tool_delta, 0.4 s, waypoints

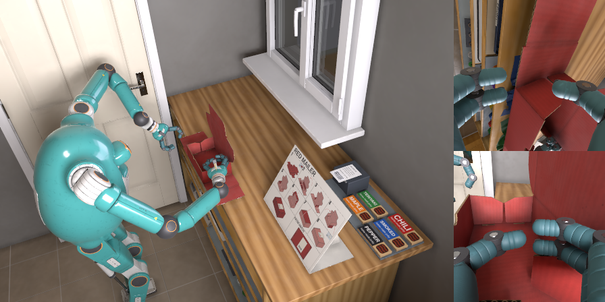R -163 1305 1528, -13 5 99, 98 -14 13, 6, tips 0 -12 130, 12 11 131, -12 11 130. L -362 1332 1699, 63 77 12, 65 -60 45, 45, tips 0 32 130, 12 -30 131, -12 -30 130. Base. Camera 1389, -5 64 77, 100 8 0

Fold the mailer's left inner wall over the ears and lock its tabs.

R486499498500502500502t500499500i500500499m500502501 L588509546501507511500t500500501i500500501m500500500 B500500500
